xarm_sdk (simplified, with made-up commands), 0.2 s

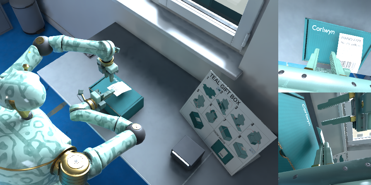R 536 -25 165, 98 -11 -18, 18 -2 98, 0. L 591 44 173, -2 0 -100, -12 -99 0, 30. Base. Camera 30 -616 1261, 44 36 -82, 63 -78 0
right.set_servo_cartesian([535.9, -25.2, 164.9, 100.6, 0.1, 83.7])
right.set_gripper_position(1)
left.set_servo_cartesian([591.4, 43.7, 173.2, 179.7, 0.9, -7.1])
left.set_gripper_position(231)
base.move(0.0, 0.0, 0.0)

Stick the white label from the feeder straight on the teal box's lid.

right.set_servo_cartesian([533.7, -18.3, 155.3, 100.2, 0.1, 83.6])
right.set_gripper_position(0)
left.set_servo_cartesian([591.3, 43.4, 173.7, 179.7, 0.9, -7.1])
base.move(0.0, -0.1, 0.0)
